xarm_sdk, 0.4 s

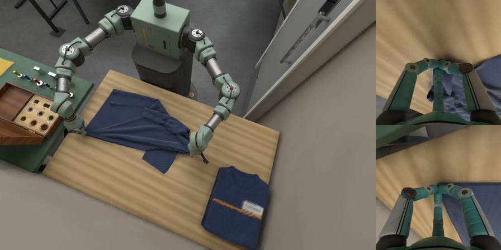R 712 -242 821, 26 2 -97, -69 71 -17, 2, tips 0 -10 144, 8 4 143, -8 4 143. L 574 425 850, 0 0 -100, 99 -17 0, 1, tips 0 8 144, 9 -3 145, -8 -3 144. Base. Camera 774 414 1822, -32 -8 -94, -36 93 4
right.set_servo_cartesian([712.4, -242.3, 821.4, -170.3, 11.5, -134.0])
right.set_gripper_position(13)
right.move_thumb(0.0, -10.3, 144.1)
right.move_index(7.7, 3.8, 143.4)
right.move_middle(-7.7, 3.5, 143.3)
left.set_servo_cartesian([574.2, 424.7, 849.8, 179.8, -0.1, 80.3])
left.set_gripper_position(6)
left.move_thumb(0.0, 7.9, 144.1)
left.move_index(8.6, -3.0, 144.5)
left.move_middle(-7.8, -3.5, 144.1)
base.move(0.0, 0.0, 0.0)

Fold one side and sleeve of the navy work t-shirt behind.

right.set_servo_cartesian([712.5, -242.3, 821.4, -170.2, 11.5, -134.0])
right.set_gripper_position(0)
right.move_thumb(0.0, -4.5, 141.0)
right.move_index(-0.1, 0.0, 139.2)
right.move_middle(0.3, -0.3, 138.9)
left.set_servo_cartesian([597.0, 436.5, 842.7, 177.6, -1.2, 80.3])
left.set_gripper_position(0)
left.move_thumb(0.0, 2.1, 141.0)
left.move_index(-1.7, 1.2, 138.8)
left.move_middle(1.6, 0.6, 138.9)
base.move(-0.1, 0.0, 0.0)
